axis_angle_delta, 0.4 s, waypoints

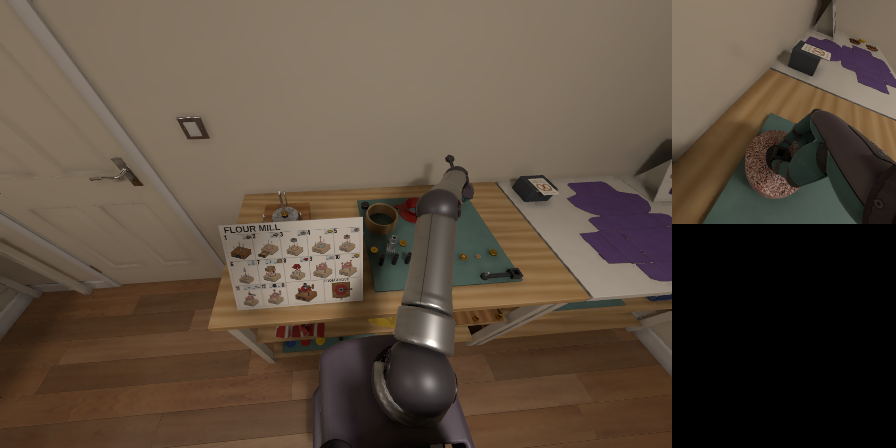R 736 -443 67, 38 1 -93, 5 -100 0, 7, tips 15 32 124, 15 62 126, 7 45 62, -10 43 56, -22 42 51. Base. Camera 22 145 758, 65 -5 -76, -8 -100 0

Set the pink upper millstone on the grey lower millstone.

position: -1.6 12.5 9.7; rotation: 0.00 0.00 1.00 14.9; gripper: 0.0; thumb: 0.6 4.0 -2.1; index: 0.9 -4.1 -2.5; middle: 0.0 0.0 0.0; ring: 0.0 0.0 0.0; little: 0.1 -0.1 0.1
base: 0.0 0.0 0.0
